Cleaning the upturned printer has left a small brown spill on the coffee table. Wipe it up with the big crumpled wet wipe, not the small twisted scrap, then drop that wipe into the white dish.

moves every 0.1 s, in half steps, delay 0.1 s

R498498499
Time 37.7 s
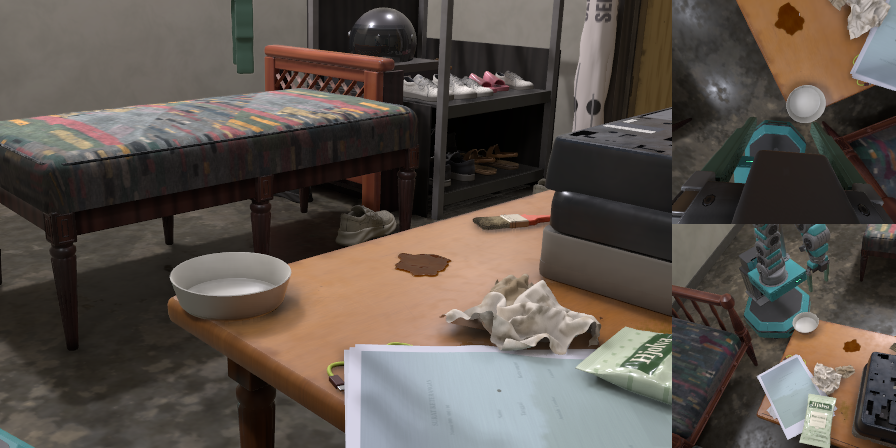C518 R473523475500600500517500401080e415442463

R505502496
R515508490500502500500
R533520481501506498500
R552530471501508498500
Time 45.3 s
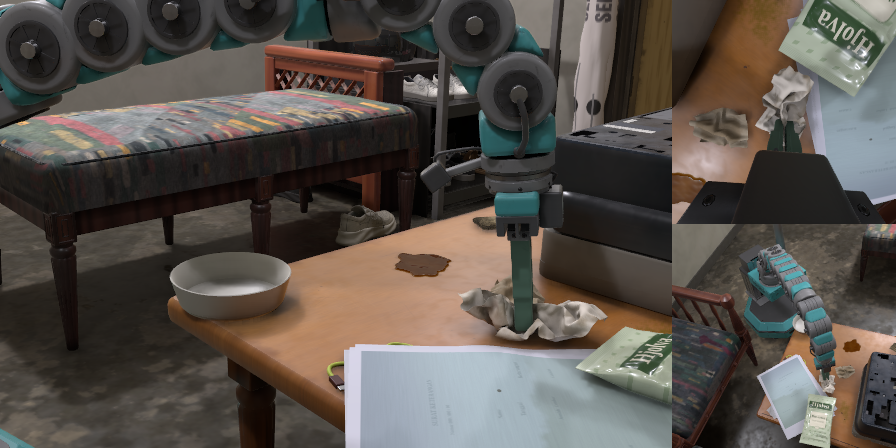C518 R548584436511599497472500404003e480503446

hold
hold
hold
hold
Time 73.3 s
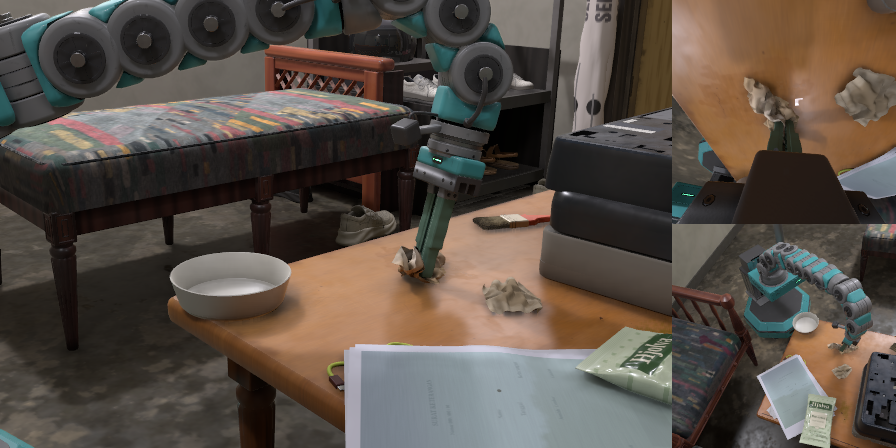C518 R525584472477596487549500413003e482506479

R502500488
R497498501
R489498517
R481498526499500502500
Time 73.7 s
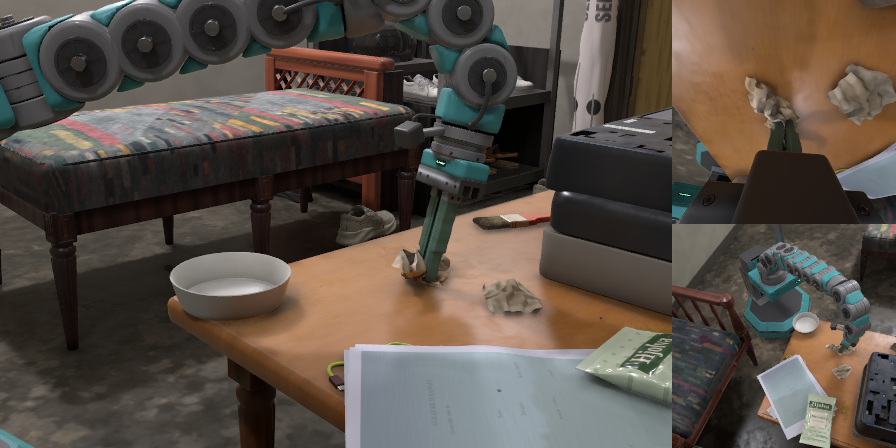C518 R525584470477596487549500413003e482507477

R472498535498500504500
R471496541498500504500
R471494546
R468498546498500504500
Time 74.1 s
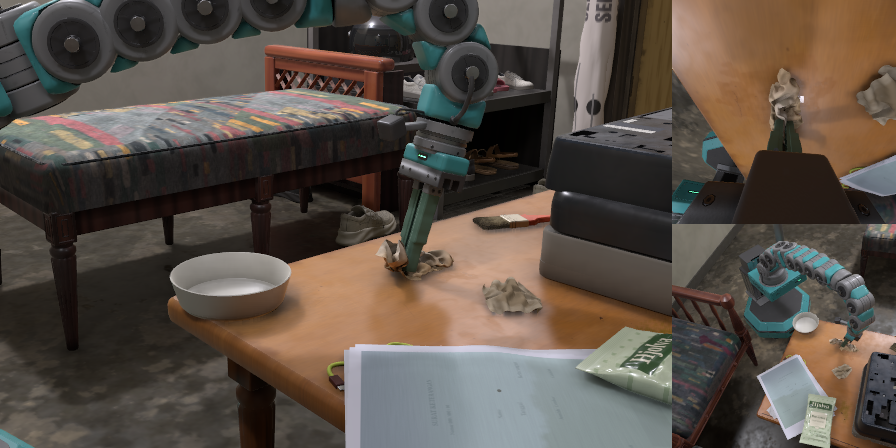C518 R520584479475596486549500413003e479502482

R469500545
R471500541501500503500
R472496531500500504500
R477494522
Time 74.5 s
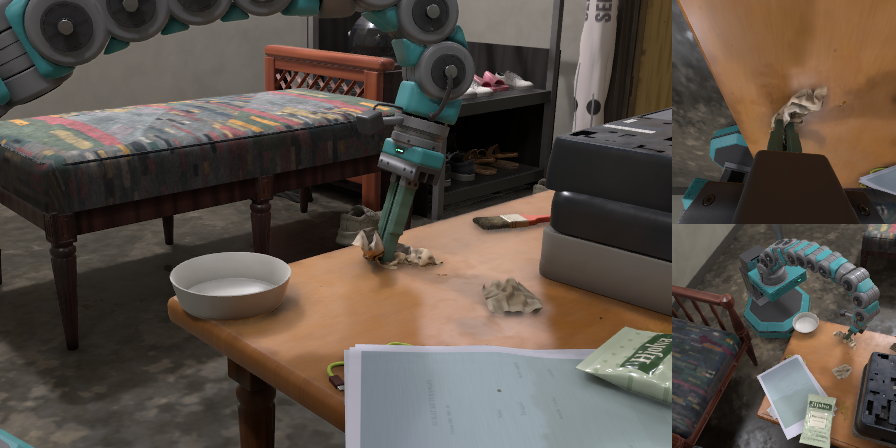C518 R513584488473595485549500413003e476499488

R480490512501500498500
R479484500502500496500
R472472489503500495500
R467458485505500491500
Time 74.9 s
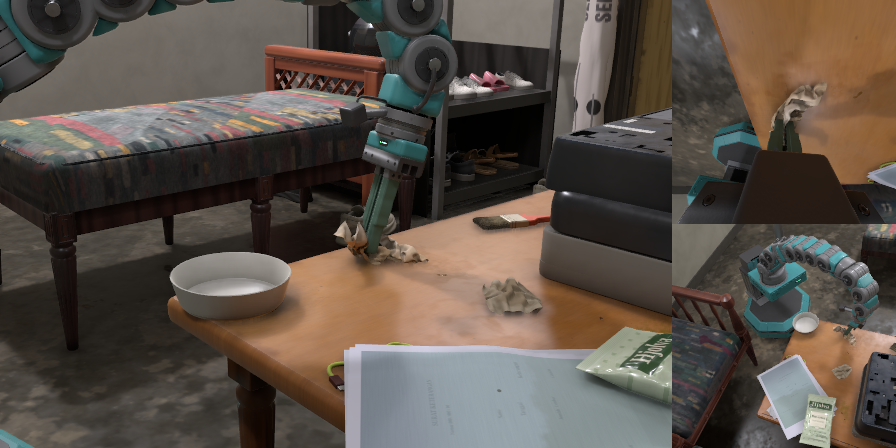C518 R509583490474595485549500413003e472494489

R467456485506500492500
R477466488506500492500
R486484492
R496492498
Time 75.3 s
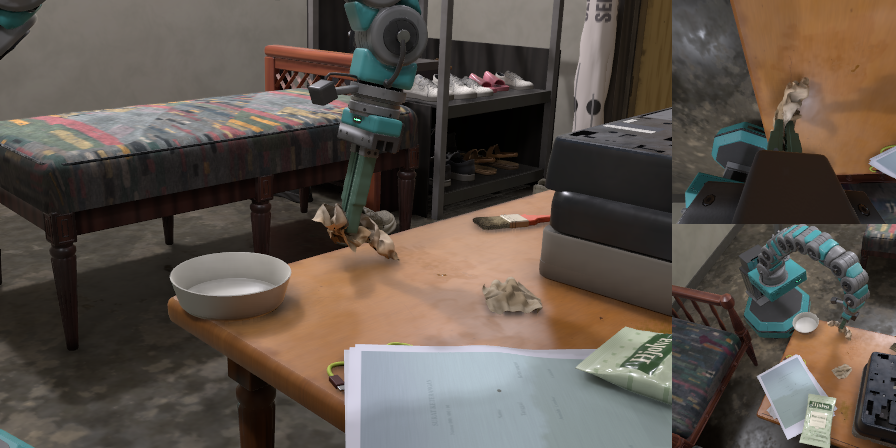C518 R502574487480597489549500413003e463481484

hold
hold
hold
hold
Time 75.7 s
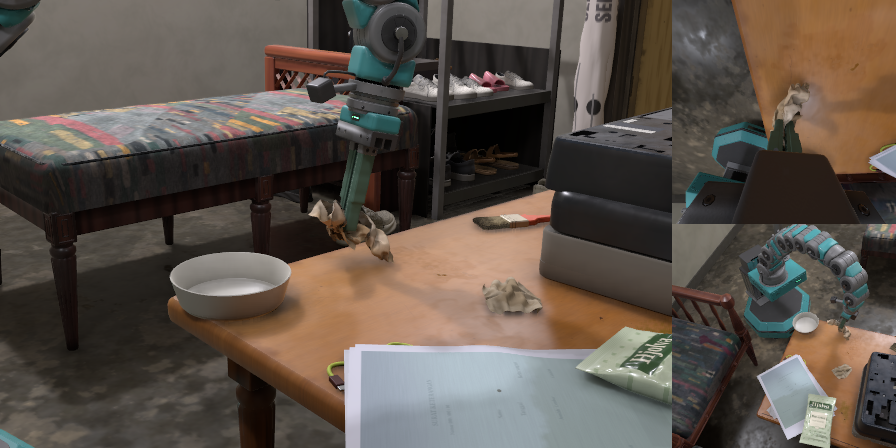C518 R502574487480597489549500413003e462480483

hold
hold
hold
hold
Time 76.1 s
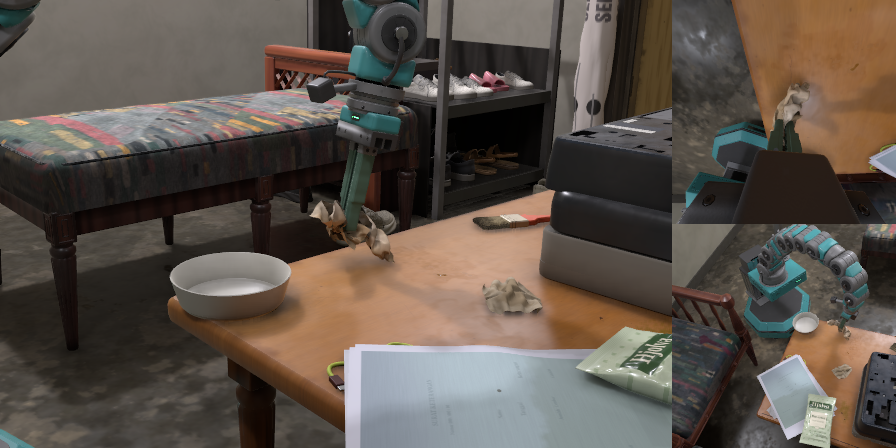C518 R502574487480597489549500413003e462480483

hold
hold
hold
hold
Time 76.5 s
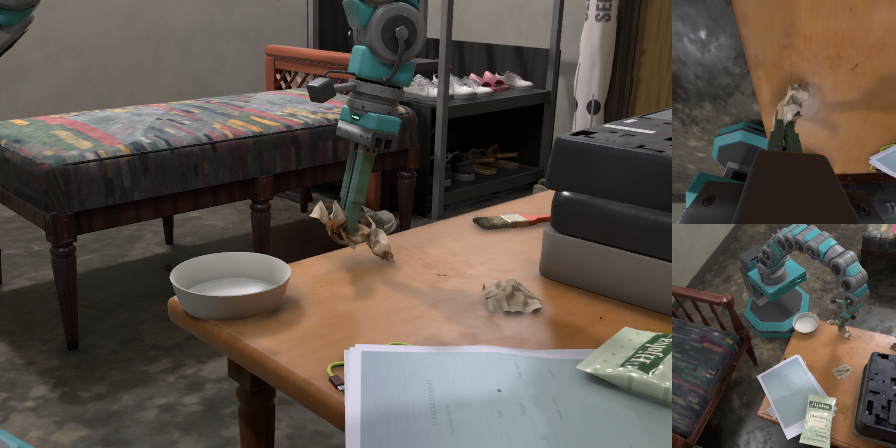C518 R502574487480597489549500413003e462480483

hold
hold
hold
R511500488
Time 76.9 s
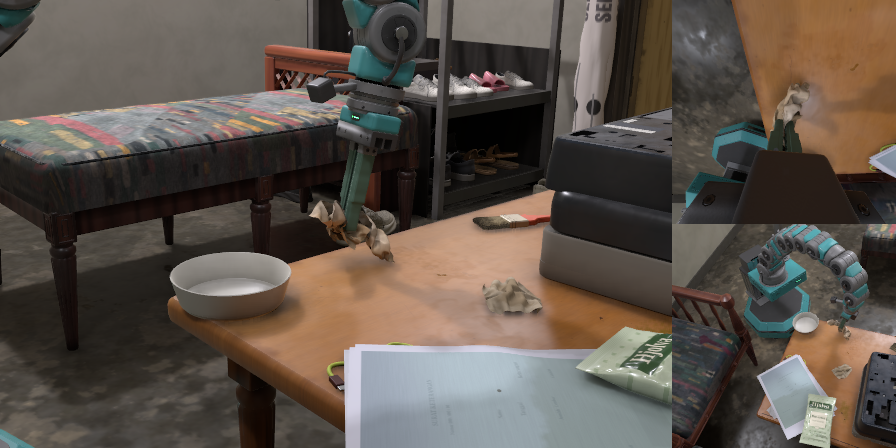C518 R502574487480597489549500413003e462480483

R527502478
R546506466499500502500
R555508457
R558514456
